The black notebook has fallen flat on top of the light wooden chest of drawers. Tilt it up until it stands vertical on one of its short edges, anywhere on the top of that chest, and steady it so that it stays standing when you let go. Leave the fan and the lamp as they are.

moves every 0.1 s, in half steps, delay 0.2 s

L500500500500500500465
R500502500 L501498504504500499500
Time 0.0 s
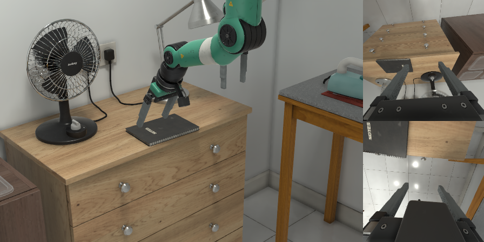C524 R545662691500600500575500566080e575558660 L482661618468588536425500434080e538580555

R500508500503500503500e507510491 L504496511508498499500
R500516500506500506500e518526481 L511490526518494498500
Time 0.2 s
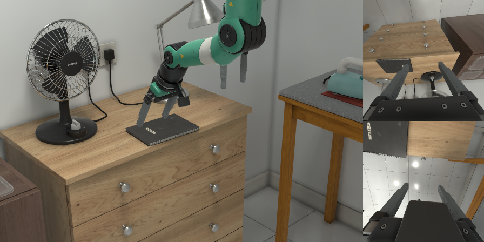C524 R546662691500600500575500566080e575558660 L482661618468588536425500434075e538580555

R501526497510500509500e529538468 L521484541529490498500
R505532496512500510500 L528478554538488495500
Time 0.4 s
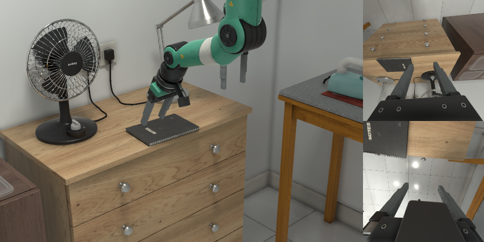C524 R545663692499600501575500566080e575558660 L482661619468587538426502433046e538580554

R506534494513500512500 L530470559545488494500
R510534492514500514500 L529464562547488494500
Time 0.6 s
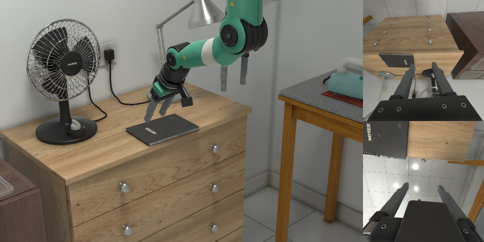C524 R546665691497600504575500566080e578561658 L484659622468584544428508431045e539580554

R511532490516500515500 L528462560546486492500
R514528486516500515500 L528460560548486491500
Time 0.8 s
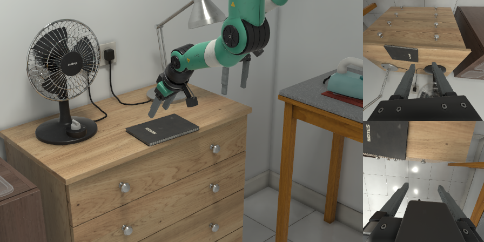C524 R546668691493600507575500566080e580564655 L486657627467578553430518431045e540580552

R517526483516500514500 L527456558547486489500
R520522480514500514500 L527454556546486487500
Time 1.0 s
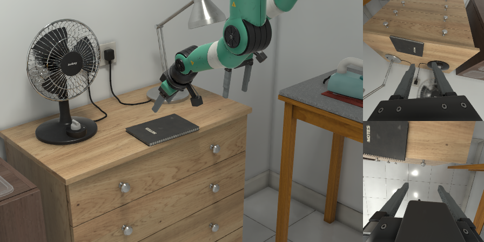C524 R547670690489599512575500566080e584568651 L489654632467571562434529431045e540580551

R522520479514500514500 L526450554545486488500
R525516476516502514500 L525450552545486488500
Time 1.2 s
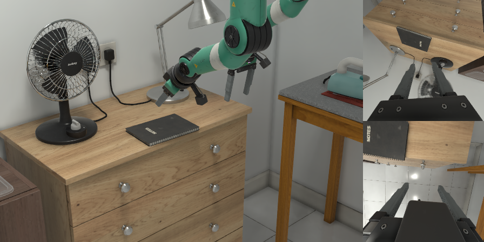C524 R549672689485598516575501566080e588571646 L491650637466563570437540433045e541580550

R528514473516502514500 L525448551544484486500
R533512469516502514500 L523448551543484484500
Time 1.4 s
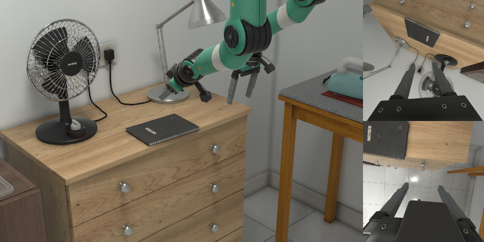C524 R550674687481596519575501566080e593574642 L493646642465555576442550436045e540580550

R535508466514500514500 L520446550543484484500
R536506466513500512500 L520446550543484482500
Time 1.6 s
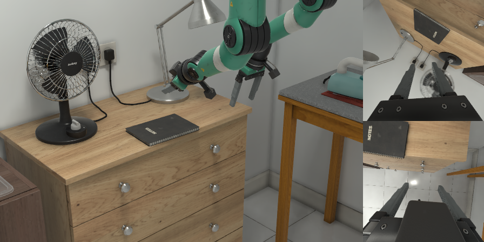C524 R553675684478595524575501566080e597576637 L495642646463547580447560441045e540580550

R536504464513500512500 L520446548543484482500
R538504463512502510500 L519446546542482481500
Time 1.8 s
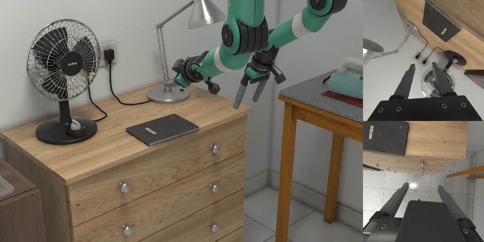C524 R556676682474593528575501566080e602578632 L496638650461538584453570446045e539580551

R538502463512502510500 L518448544540482481500
R538500463510500509500 L518448544539482479500
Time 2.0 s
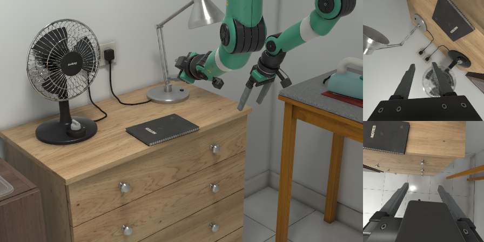C524 R559676679471591531575501566080e606579627 L497634654459530586459578453045e538580552

R540500462510500509500 L518450544539480479500
R540500462509500507500 L521450546539480478500
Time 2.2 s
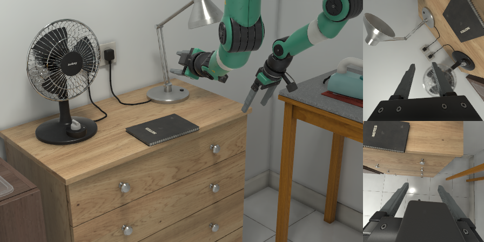C524 R562676676469589534576501565080e611580623 L499629658456523587466585460045e538580555

R540502462507502508500 L523452545537478478500
R538502463506502506500 L526452544536478476500
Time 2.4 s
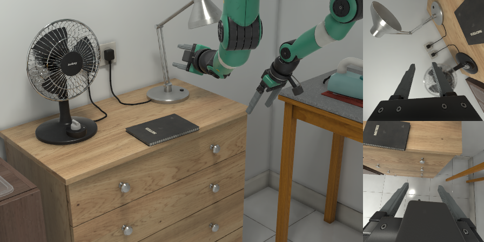C524 R565676673467587536576501566080e614580619 L500625661452516586473591469045e537580558

R538502463506502506500 L531452544534478477500
R536504464506502506500 L532452542532478478500
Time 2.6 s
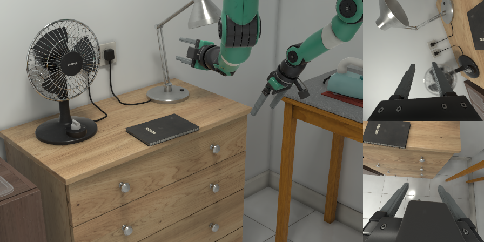C524 R568676669465586538576502565080e618579615 L502621665447510585481596477045e537579562

R534504464 L533456537529480479500
R526504472503500503500 L530464530524482483500
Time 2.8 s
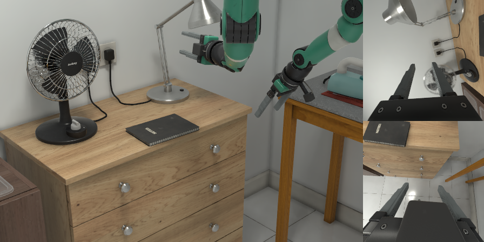C524 R572676666464584540576502565080e620579612 L505617669443505582489598486045e538579568

R518504481503500503500 L525474521517488488500
R510502488 L515484512510492492500
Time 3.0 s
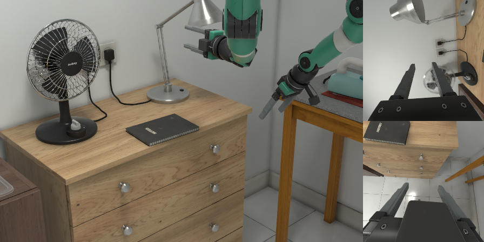C524 R574677664463583541577502564080e623578609 L507613672438502579495600494045e540578573

R506502494 L506492506
hold
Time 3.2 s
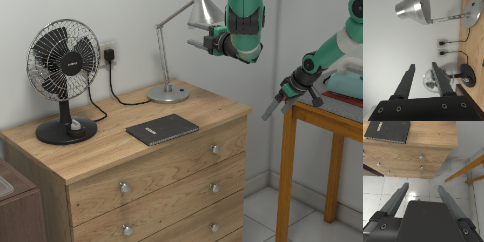C524 R576677662463583542576502564080e624578608 L510611673435500576499600499045e541576577

hold
hold
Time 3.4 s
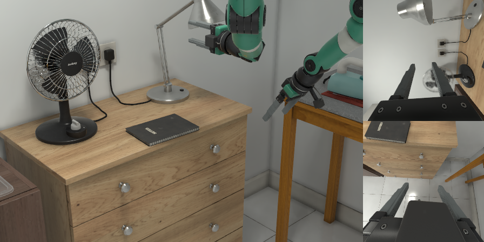C524 R576677662462582543577502564080e624578607 L510611674435500576500600500045e542576578

hold
R500502500 L500502500
R500506500e500508500 L500506500e500508500
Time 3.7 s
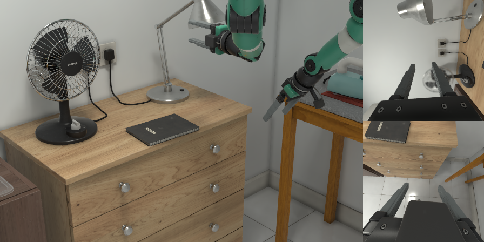C524 R576677662462582543576502564080e624578607 L510611674434500576500600500045e542576578

R500514500e500516500 L500514500e499516498
R500524500e502526499 L500524500e499526498
R500534500e502534499 L500534500e499536498
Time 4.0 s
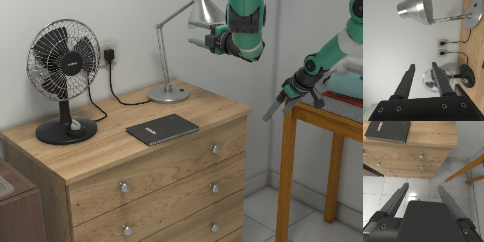C524 R576678662462582542576502564080e624578607 L510611674434500576500600500045e542576578

R500542500e500544500 L500542500e500544500
R498550501e499550503 L500550500e501550502
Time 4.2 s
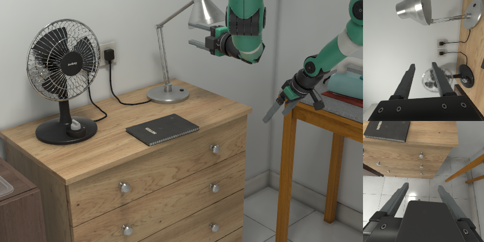C524 R576679662462582542576502564080e624580607 L510613674434500576500600500045e542578578

R500558500e496554506 L500558500e502550506
R500566500e491556512 L500566500e503548514
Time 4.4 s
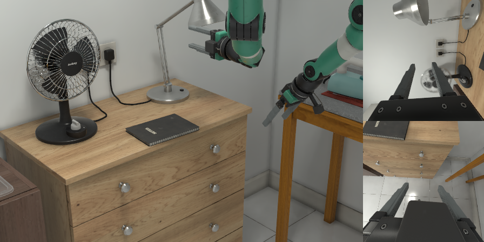C524 R576683662462582542576502564080e624583607 L510616674435500576500600500045e542581578

R500562500e495556508 L500562500e502550510
R500556500e499554503 L500556500e501552504
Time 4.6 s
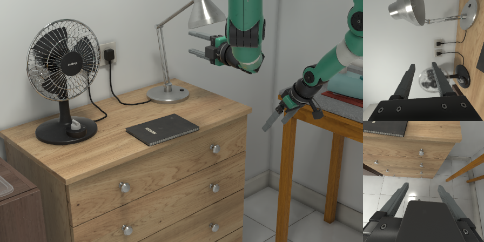C524 R576687662462582543576502564080e624587608 L510620674434500576500600500045e542585579

R500554500e499554503 L500556500e501554502
R500552500e502554499 L500554500e499554498
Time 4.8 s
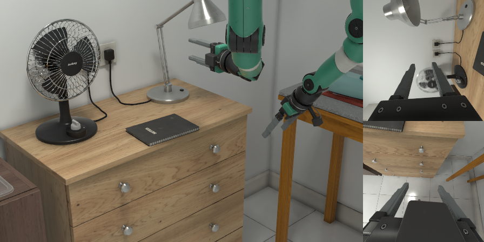C524 R576693662462582543576502564080e623592609 L510626674434500576500600500045e543589580

R500554500e502554499 L500554500e499554498
R500554500e500554500 L500554500e499556498
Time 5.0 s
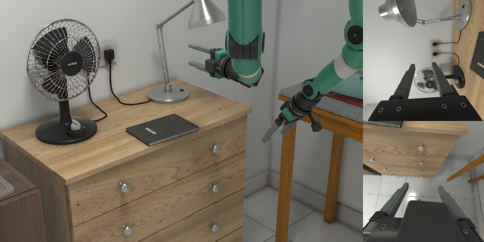C524 R576697662462582543576502564080e623596609 L510630674434500576500600500045e543594580

R500556500e501554502 L500556500e501554502
R500554500e500554500 L500554500e500554500
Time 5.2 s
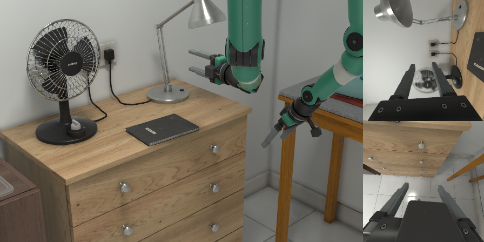C524 R576702662462582543576502564080e623601609 L510635674434500576500600500045e543598580

R500552500e502554499 L500552500e499554498
R500554500e500554500 L500554500e500554500
